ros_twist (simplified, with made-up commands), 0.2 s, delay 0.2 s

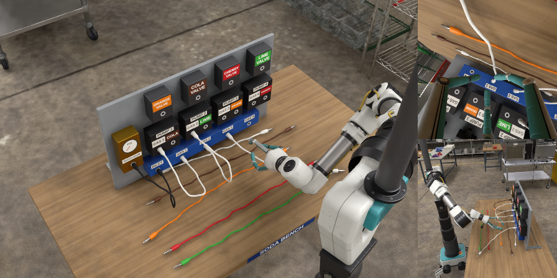R 534 -298 98, 82 -33 -47, 40 92 5, 39, tips 0 -26 199, 22 13 199, -23 13 199. Base. Camera -214 737 1492, 47 -50 -73, -73 -68 -1

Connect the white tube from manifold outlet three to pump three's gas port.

twist: {linear: {x: -0.126, y: -0.096, z: -0.004}, angular: {x: 0.54, y: 0.30, z: -0.92}}
gripper: {position: 0.039}
thumb: {thumb_x: 0.000, thumb_y: 0.000, thumb_z: 0.000}
index: {index_x: 0.000, index_y: 0.000, index_z: 0.000}
middle: {middle_x: 0.000, middle_y: 0.000, middle_z: 0.000}
cmd_vel: {linear: {x: 0.000, y: 0.000}, angular: {z: 0.00}}
